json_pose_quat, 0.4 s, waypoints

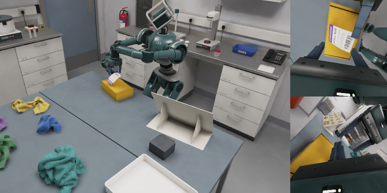R 434 -102 169, -1 100 0, 43 0 90, 0. L 474 -50 195, 3 -1 -100, -100 -2 -3, 85. Base. Camera 1294 1462 1028, -51 -68 -53, -81 58 4
{"right": {"position": [0.434, -0.102, 0.169], "rotation": [0.157, -0.151, -0.690, -0.690], "gripper": 0.000}, "left": {"position": [0.474, -0.050, 0.195], "rotation": [0.009, -0.715, 0.699, -0.015], "gripper": 0.085}, "base": [0.000, 0.000, 0.000]}

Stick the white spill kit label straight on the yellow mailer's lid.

{"right": {"position": [0.429, -0.103, 0.150], "gripper": 0.004}, "left": {"position": [0.487, -0.063, 0.185], "rotation": [0.009, -0.717, 0.697, -0.014], "gripper": 0.077}}
